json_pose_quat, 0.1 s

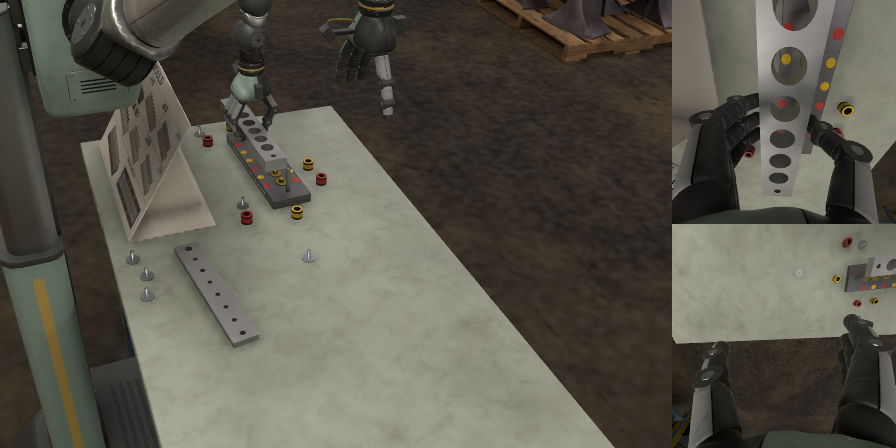R 487 -274 417, 0 0 -100, 0 100 0, 126, tips 0 -75 145, 23 74 147, 0 74 147, -23 74 147. L 414 151 127, -1 0 -100, 100 2 -1, 46, tips 0 32 145, 23 -32 147, 0 -32 146, -23 -32 147. Base. Camera -77 -1306 1008, 36 71 -60, 91 -41 6
{"right": {"position": [0.487, -0.274, 0.417], "rotation": [0.001, 0.000, -1.000, 0.000], "gripper": 0.126, "thumb": [0.000, -0.075, 0.145], "index": [0.023, 0.074, 0.147], "middle": [0.000, 0.074, 0.147], "ring": [-0.023, 0.074, 0.147]}, "left": {"position": [0.414, 0.151, 0.127], "rotation": [0.001, -0.699, -0.715, 0.004], "gripper": 0.046, "thumb": [0.000, 0.032, 0.145], "index": [0.023, -0.032, 0.147], "middle": [0.000, -0.032, 0.146], "ring": [-0.023, -0.032, 0.147]}, "base": [0.000, 0.000, 0.000]}

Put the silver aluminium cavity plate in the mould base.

{"left": {"position": [0.444, 0.150, 0.126], "rotation": [-0.005, -0.699, -0.715, 0.004], "gripper": 0.031, "thumb": [0.000, 0.007, 0.136], "index": [0.023, -0.017, 0.143], "middle": [0.000, -0.015, 0.142], "ring": [-0.023, -0.016, 0.143]}}
